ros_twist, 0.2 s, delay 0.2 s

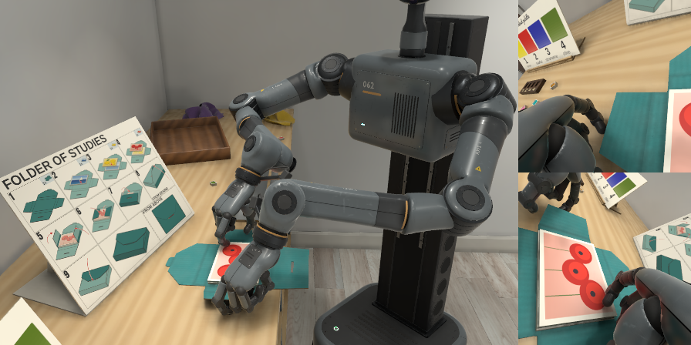R 569 -98 16, 0 0 -100, 100 4 0, 34, tips 17 11 112, 27 80 113, 6 44 75, -12 33 68. L 692 104 13, -12 0 -99, -99 2 12, 35, tips 17 -11 113, 27 -82 114, 6 -44 75, -12 -33 67. Base. Camera 1092 640 585, -58 -71 -40, -77 64 -3

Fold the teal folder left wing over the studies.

right_twist: {linear: {x: 0.000, y: 0.000, z: 0.000}, angular: {x: 0.00, y: 0.00, z: 0.00}}
right_gripper: {position: 0.035}
right_thumb: {thumb_x: 0.000, thumb_y: 0.000, thumb_z: 0.000}
right_index: {index_x: 0.000, index_y: 0.000, index_z: 0.000}
right_middle: {middle_x: 0.000, middle_y: 0.000, middle_z: 0.000}
right_ring: {ring_x: 0.000, ring_y: 0.000, ring_z: 0.000}
left_twist: {linear: {x: -0.037, y: -0.040, z: 0.014}, angular: {x: 0.00, y: 0.00, z: 0.00}}
left_gripper: {position: 0.035}
left_thumb: {thumb_x: 0.000, thumb_y: 0.000, thumb_z: 0.000}
left_index: {index_x: 0.000, index_y: 0.000, index_z: 0.000}
left_middle: {middle_x: 0.000, middle_y: 0.000, middle_z: 0.000}
left_ring: {ring_x: 0.000, ring_y: 0.000, ring_z: 0.000}
cmd_vel: {linear: {x: 0.000, y: 0.000}, angular: {z: 0.00}}
